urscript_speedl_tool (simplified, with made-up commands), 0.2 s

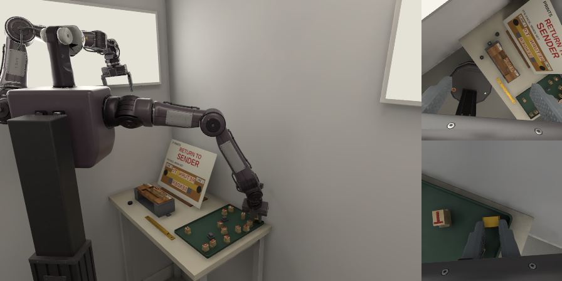R 210 706 1120, 18 89 42, 93 0 -38, 19. L -456 126 1364, 10 99 12, 99 -10 3, 110. Base. Camera 738, 0 28 96, 100 1 0

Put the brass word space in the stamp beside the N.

right: speedl(in_tool([0.008, -0.003, -0.017, 0.00, 0.00, 0.00]), a=5)
right: rq_move(229)
left: speedl(in_tool([0.000, 0.000, 0.000, 0.00, 0.00, 0.00]), a=5)
left: rq_move(0)
set_base([0.000, 0.000, 0.00])
